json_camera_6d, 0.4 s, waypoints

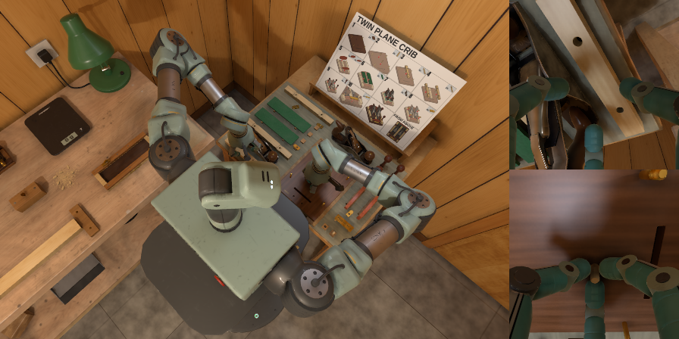R 216 50 1189, 1 40 92, -96 25 -10, 11, tips 0 -12 145, 12 7 145, -12 7 145. L -39 -84 1218, 9 30 95, -69 70 -16, 50, tips 0 33 147, 28 -17 147, -28 -17 147. Base. Camera 1153, 0 -39 -92
{"right": {"position": [0.216, 0.050, 1.189], "rotation": [0.263, 0.883, -0.388, -0.965, 0.245, -0.096], "gripper": 0.011, "thumb": [0.000, -0.012, 0.145], "index": [0.012, 0.007, 0.145], "middle": [-0.012, 0.007, 0.145]}, "left": {"position": [-0.039, -0.084, 1.218], "rotation": [0.716, 0.643, -0.272, -0.693, 0.702, -0.162], "gripper": 0.050, "thumb": [0.000, 0.033, 0.147], "index": [0.028, -0.017, 0.147], "middle": [-0.028, -0.017, 0.147]}, "base": [0.000, 0.000, 0.000]}

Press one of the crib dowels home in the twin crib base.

{"right": {"position": [0.215, 0.044, 1.175], "rotation": [0.263, 0.886, -0.381, -0.965, 0.244, -0.098], "gripper": 0.016, "thumb": [0.000, -0.016, 0.147], "index": [0.014, 0.008, 0.146], "middle": [-0.013, 0.008, 0.146]}, "left": {"position": [-0.039, -0.084, 1.218], "rotation": [0.716, 0.644, -0.271, -0.693, 0.702, -0.162], "gripper": 0.050, "thumb": [0.000, 0.033, 0.147], "index": [0.028, -0.017, 0.146], "middle": [-0.028, -0.017, 0.146]}, "base": [0.000, 0.000, 0.000]}
